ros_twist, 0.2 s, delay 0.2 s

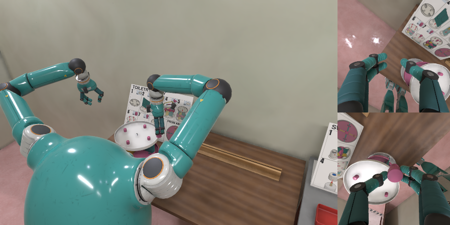R 413 -44 1048, 0 0 -100, -82 -57 0, 24, tips 0 -20 144, 12 21 146, -12 21 146. L 465 338 1096, 33 7 -94, 43 -90 9, 29, tips 0 24 146, 12 -22 146, -12 -22 147. Base. Camera -431 -471 1753, 77 34 -55, 39 -92 -3

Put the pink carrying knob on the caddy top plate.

right_twist: {linear: {x: 0.038, y: 0.247, z: -0.002}, angular: {x: 0.04, y: -0.03, z: 0.45}}
right_gripper: {position: 0.009}
right_thumb: {thumb_x: 0.000, thumb_y: -0.001, thumb_z: 0.007}
right_index: {index_x: 0.000, index_y: -0.005, index_z: 0.000}
right_middle: {middle_x: 0.000, middle_y: -0.005, middle_z: -0.005}
left_twist: {linear: {x: 0.000, y: 0.000, z: 0.000}, angular: {x: 0.00, y: 0.00, z: 0.00}}
left_gripper: {position: 0.029}
left_thumb: {thumb_x: 0.000, thumb_y: 0.000, thumb_z: 0.000}
left_index: {index_x: 0.000, index_y: 0.000, index_z: 0.000}
left_middle: {middle_x: 0.000, middle_y: 0.000, middle_z: 0.000}
cmd_vel: {linear: {x: 0.000, y: 0.000}, angular: {z: 0.00}}
